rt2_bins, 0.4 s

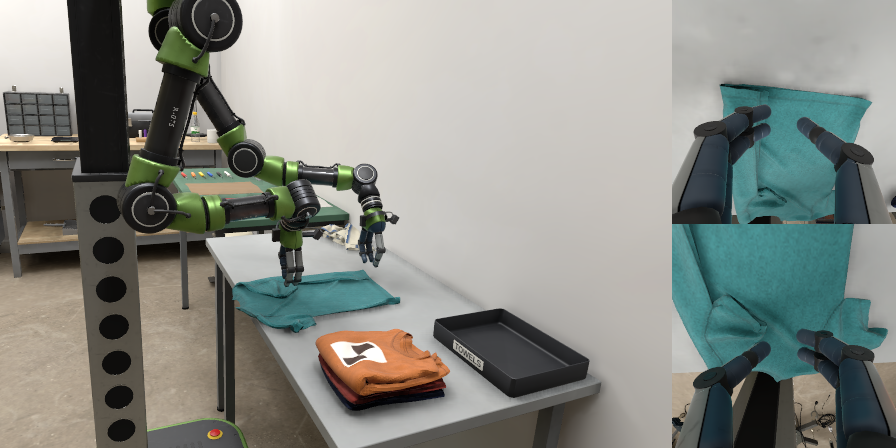R 300 -123 883, 0 3 -100, 1 -100 -3, 28, tips 0 -23 145, 12 22 146, -12 22 147. L 577 -57 882, 0 -5 -100, 0 -100 5, 28, tips 0 23 146, 12 -22 147, -12 -22 147. Base. Camera -103 -1293 1372, 40 88 -27, 92 -40 5

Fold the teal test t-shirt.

0 128 130 128 128 128 128 197 128 128 128 128 128 128 128 128 128 128 130 128 128 128 128 199 128 128 128 128 128 128 128 128 128 128 121 128
